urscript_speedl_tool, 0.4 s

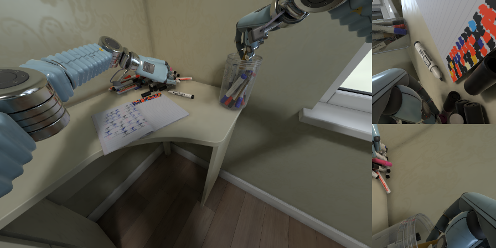R 185 101 438, 32 91 25, -27 -17 95, 0, tips 16 68 128, 18 98 127, 7 69 66, -10 65 57, -22 63 50. L -97 240 587, -1 52 85, -97 -22 12, 6, tips 17 -67 126, 17 -111 127, 6 -70 81, -9 -63 72, -20 -61 63. Camera 275, 0 66 75, 100 0 0

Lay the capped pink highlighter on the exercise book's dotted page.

speedl(in_tool([0.004, -0.001, 0.007, 0.00, 0.00, 0.00]), a=5) # right
rq_move(255) # right
set_thumb([0.000, 0.000, 0.000]) # right
set_index([0.000, 0.000, 0.000]) # right
set_middle([0.000, 0.000, 0.000]) # right
set_ring([0.000, 0.000, 0.000]) # right
set_little([0.000, 0.000, 0.000]) # right
speedl(in_tool([0.003, 0.000, 0.005, 0.00, 0.00, -0.01]), a=5) # left
rq_move(239) # left
set_thumb([0.000, 0.000, 0.000]) # left
set_index([0.000, 0.000, 0.000]) # left
set_middle([0.000, 0.000, 0.000]) # left
set_ring([0.000, 0.000, 0.000]) # left
set_little([0.000, 0.000, 0.000]) # left
